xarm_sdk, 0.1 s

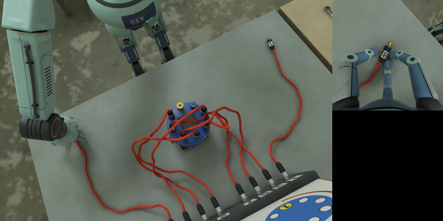R 406 -417 21, -21 -9 -97, -15 99 -5, 27, tips 0 -34 146, 13 7 147, -13 8 147. Base. Camera 762 -129 784, -34 5 -94, 44 89 -11
arm.set_servo_cartesian([406.2, -417.0, 21.4, -176.8, -13.0, -172.2])
arm.set_gripper_position(161)
arm.move_thumb(0.0, -33.9, 146.4)
arm.move_index(13.2, 7.3, 146.7)
arm.move_middle(-13.2, 7.9, 146.7)
base.move(0.0, 0.0, 0.0)

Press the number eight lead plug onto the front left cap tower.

arm.set_servo_cartesian([406.4, -417.0, 17.9, -176.8, -12.9, -172.2])
arm.move_thumb(0.0, -33.7, 146.3)
arm.move_middle(-13.1, 7.9, 146.7)
base.move(0.1, 0.0, 0.0)
